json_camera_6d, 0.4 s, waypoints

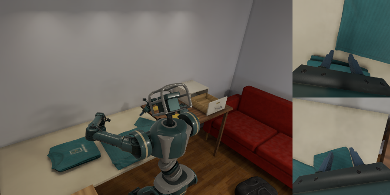R -45 164 2046, -57 60 56, 40 -40 83, 51. L -377 334 1693, -4 88 47, 57 40 -71, 46. Base. Camera 1944, 5 -89 -46
{"right": {"position": [-0.045, 0.164, 2.046], "rotation": [-0.722, -0.692, 0.014, 0.397, -0.397, 0.828], "gripper": 0.051}, "left": {"position": [-0.377, 0.334, 1.693], "rotation": [0.819, -0.238, 0.523, 0.573, 0.404, -0.713], "gripper": 0.046}, "base": [0.000, 0.000, 0.000]}

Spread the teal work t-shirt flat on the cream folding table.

{"right": {"position": [-0.050, 0.204, 2.084], "rotation": [-0.722, -0.692, 0.000, 0.383, -0.399, 0.833], "gripper": 0.051}, "left": {"position": [-0.379, 0.375, 1.730], "rotation": [0.819, -0.238, 0.522, 0.572, 0.408, -0.711], "gripper": 0.046}, "base": [0.000, 0.000, 0.000]}
